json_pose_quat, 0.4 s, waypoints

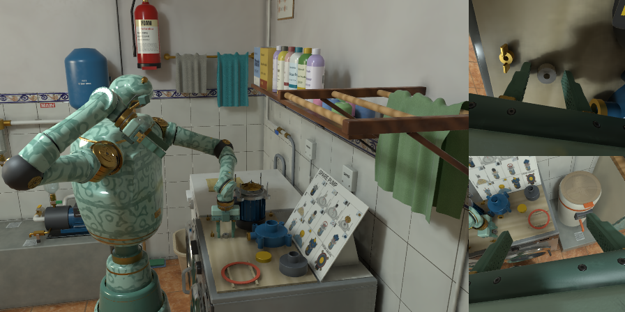R 313 -302 477, 73 15 -67, 28 -95 10, 110. L 413 62 25, 0 0 -100, 97 25 0, 47. Base. Camera 767 -1378 797, -21 94 -28, 98 21 0
{"right": {"position": [0.313, -0.302, 0.477], "rotation": [0.014, -0.900, -0.151, -0.408], "gripper": 0.110}, "left": {"position": [0.413, 0.062, 0.025], "rotation": [0.000, -0.611, -0.791, -0.002], "gripper": 0.047}, "base": [0.000, 0.000, 0.000]}

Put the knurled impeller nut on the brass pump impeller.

{"left": {"position": [0.413, 0.063, 0.025], "rotation": [-0.001, -0.612, -0.791, -0.003], "gripper": 0.012}}
